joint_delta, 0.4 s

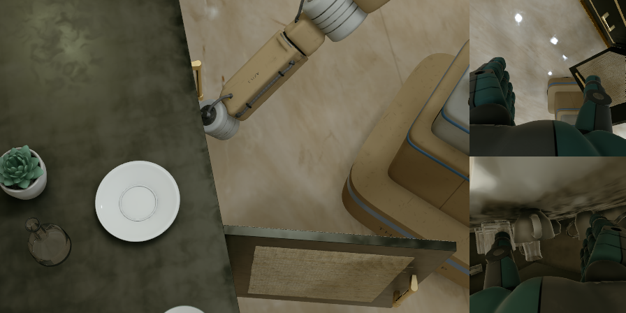R joints 21 27 39 -44 -56 29, 472 -731 69, 12 -88 -46, 99 5 16, 156, tips 0 -97 180, 43 93 183, 14 93 183, -14 93 183, -43 93 183. L joints 57 16 61 18 -113 99, 675 241 325, 0 0 -100, 0 -100 0, 156, tips 0 97 180, 43 -93 183, 14 -93 183, -14 -93 183, -43 -93 183. Torso joints 378. Camera 960 -128 1653, -30 -19 -93, -56 83 1

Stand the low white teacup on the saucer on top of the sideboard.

R506503486499509504500t500494496i500501499m500501499r500501499l500501499
